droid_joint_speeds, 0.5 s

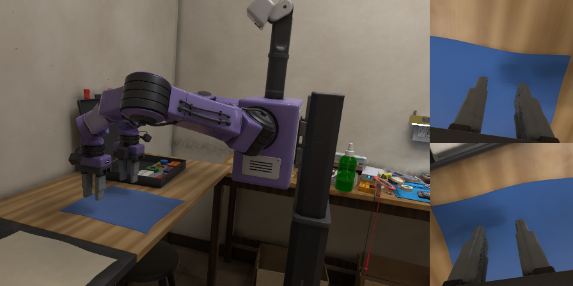R joints 96 -8 77 61 -49 -97 9, 507 116 861, 0 0 -100, -100 5 0, 35. L joints 119 52 48 99 -50 -83 -31, 517 287 858, 0 0 -100, 100 -5 0, 34. Torso joints 680. Base. Camera -71 1024 1226, 28 -94 -21, -95 -30 7

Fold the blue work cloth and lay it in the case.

[-0.14, -0.02, -0.06, -0.04, -0.15, 0.13, -0.06, 0.62, -0.13, -0.04, -0.05, 0.00, -0.18, 0.20, 0.01, 0.63, -0.001, 0.000, 0.000, 0.000]
